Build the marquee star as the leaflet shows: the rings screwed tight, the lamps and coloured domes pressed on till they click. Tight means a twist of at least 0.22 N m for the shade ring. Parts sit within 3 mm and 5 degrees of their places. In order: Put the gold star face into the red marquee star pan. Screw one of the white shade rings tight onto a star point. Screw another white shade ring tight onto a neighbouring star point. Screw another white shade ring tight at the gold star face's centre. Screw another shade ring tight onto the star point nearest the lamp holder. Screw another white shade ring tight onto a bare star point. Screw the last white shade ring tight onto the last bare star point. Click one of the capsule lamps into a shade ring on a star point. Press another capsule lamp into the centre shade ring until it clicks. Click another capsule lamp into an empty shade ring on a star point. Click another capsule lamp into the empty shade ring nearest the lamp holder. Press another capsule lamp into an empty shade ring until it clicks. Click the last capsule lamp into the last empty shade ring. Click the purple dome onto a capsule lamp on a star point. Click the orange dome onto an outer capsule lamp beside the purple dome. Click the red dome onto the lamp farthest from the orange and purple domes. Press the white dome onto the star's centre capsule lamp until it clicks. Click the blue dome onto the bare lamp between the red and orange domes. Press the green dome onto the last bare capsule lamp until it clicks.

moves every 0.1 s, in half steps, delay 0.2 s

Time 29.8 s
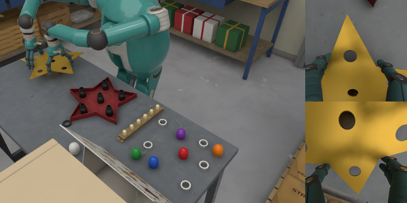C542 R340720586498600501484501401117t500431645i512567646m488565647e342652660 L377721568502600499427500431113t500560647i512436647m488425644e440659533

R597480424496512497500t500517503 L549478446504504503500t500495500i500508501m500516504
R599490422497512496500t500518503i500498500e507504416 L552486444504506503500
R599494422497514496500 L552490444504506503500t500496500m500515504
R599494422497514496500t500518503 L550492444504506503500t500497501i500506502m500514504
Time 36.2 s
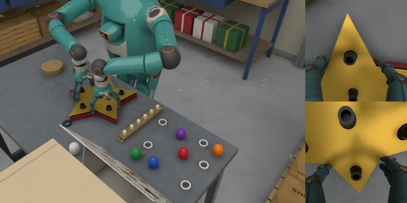C542 R415729526496600502453500412113t500434646i512564647m488565647e378663587 L445729496499600500409499458113t500561647i512436647m488426645e519657493

R516500488 L486508518m500511503
R516498488t500516502
Lt500499500i500503501m500510503
Rt500515502i500494502
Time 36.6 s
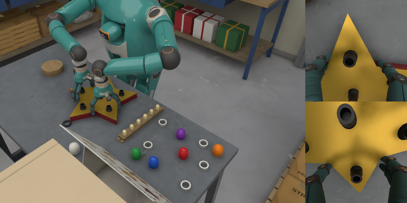C542 R415730526497600502453500412112t500436646i512564646m488565647e378664587 L445731496500600499409499458113t500562647i512436647m488427644e519658493

Lt500500501
Lm500509503
Rt500514502i500494502
Lt500498500i500504501m500510503
Lt500496500i500505501m500512504
Rt500513502i500495501 Lt500495500i500506501m500513504
R513496490t500512502i500496501m500501499
R505496493497504496500t500511502 L491498509t500499500i500504501m500512503
R494494497i500497501m500501500 L496496499504500501500t500503500i500500501m500509503
R488480500497504496500t500510502 L499484494t500505499i500498500m500507502
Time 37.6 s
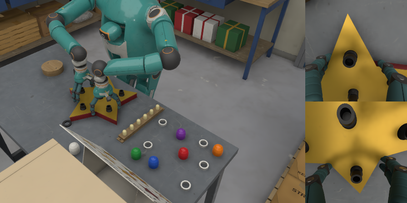C542 R415730526497600502453500412112t500435646i512564647m488565647e377664587 L445731496500600499409499458113t500561647i512436647m488427645e519658493

R484462500 L499468490500500500500t500505499i500497500
R486442498t500507501i500501500 L501448490t500504499m500507502
R494432503t500499500i500503499e492458503 L503440494t500502499
R489422519t500491499i500504499e480452512 L502444498m500501501
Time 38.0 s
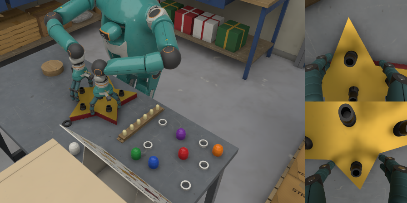C542 R413726526500600500452499412106t500441647i512562648m488566647e374663589 L445727495499600501409500458115t500566646i512435647m488431646e520657493

R481418538t500490498e466454526 L500454498m500499500
R465440566t500492498e445470549 L500474500
R454466589e430482572
R448480602e427490583
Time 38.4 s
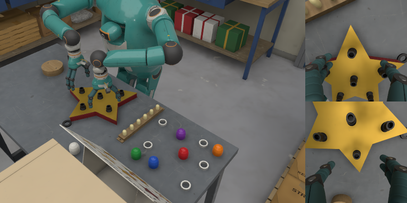C542 R411710530499600499451499413111t500437647i512565647m488566647e370653592 L446716494499600500409500458116t500568645i512434647m488434647e521651494

R448480604502500498500e432490590
R448482604e439490595
R448480604
R448480602
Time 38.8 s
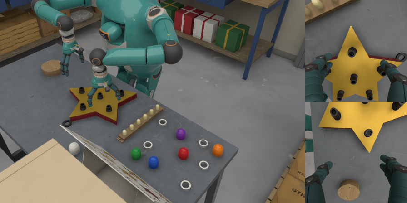C542 R400704551500600499451499413115t500433645i512565647m488566647e355650609 L446715494500600501409500458117t500568645i512434647m488434647e521651493

R451486596
R465502570
R479518540
R492518515
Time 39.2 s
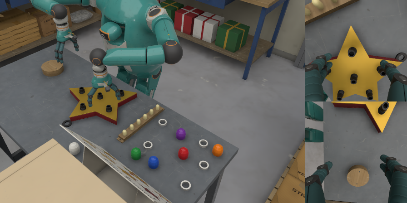C542 R390700572500600499451499413115t500433645i512565647m488566647e345647631 L446715494500600501409500458117t500568645i512434647m488434647e521651494

R497508504
hold
hold
hold
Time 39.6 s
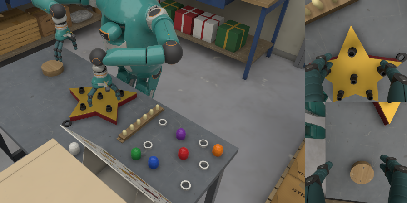C542 R387702578500600500451500413115t500433645i512565647m488566647e343649637 L446715494500600501409500458117t500568645i512434647m488434647e521651494

Lt500502501i500498500m500498500
Lt500505501i500495500m500495500
Lt500507501i500493500m500493500
Lt500505500i500494500
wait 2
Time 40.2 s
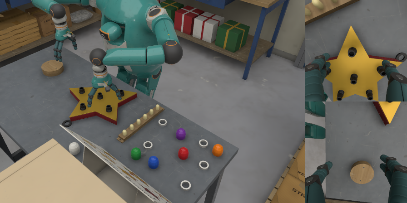C542 R387702578500600500451500413115t500433645i512565647m488566647e343649637 L446715494500600501409500458126t500574646i512428647m488427647e521651494

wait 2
L517500496500494500500t500492500i500509500m500508500
L535500493500490500500t500488500i500512500m500512500
L552500489500486500500
L560500488500482500500t500491499i500510499m500510499
